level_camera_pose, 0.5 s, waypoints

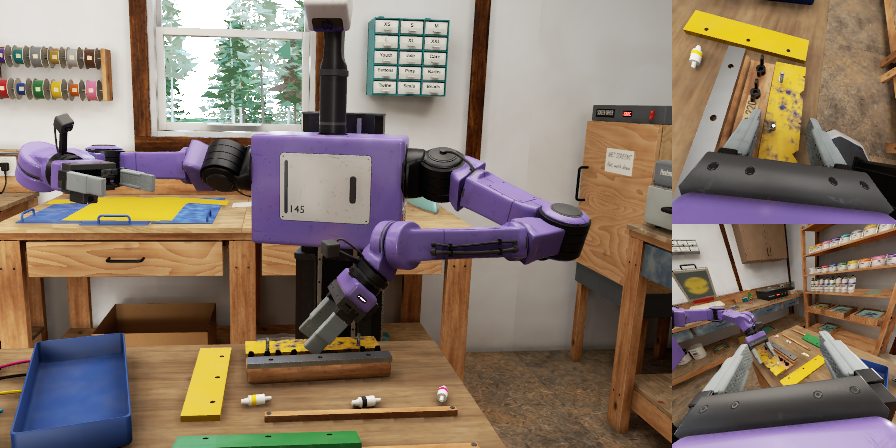R -344 139 977, 88 7 -48, -47 -5 -88, 94. L -31 381 935, -66 74 -11, -16 0 99, 63. Camera 413, 0 20 98, 100 -2 0
R414535494588507452453495412094 L492595484434574489484500599063

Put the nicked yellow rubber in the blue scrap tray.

L492590484434574489483500599040
